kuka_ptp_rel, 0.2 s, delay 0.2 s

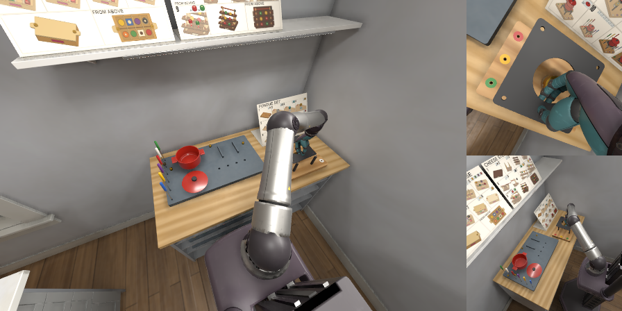R joints 35 65 -42 57 42 68 -66, 404 -483 153, -56 6 -82, 82 -10 -57, 4, tips 15 43 120, 23 62 125, 6 61 125, -10 43 56, -22 42 51. Torso joints 810. Base. Camera 15 120 832, 60 -26 -76, -39 -92 0

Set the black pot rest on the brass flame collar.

PTP_REL {A1 0.32, A2 0.28, A3 0.19, A4 -0.34, A5 -0.09, A6 -0.07, A7 -0.02}
GRIP(0.0)
SET_thumb({thumb_x -0.7, thumb_y -1.2, thumb_z 1.1})
SET_middle({middle_x -0.6, middle_y 1.0, middle_z 1.0})
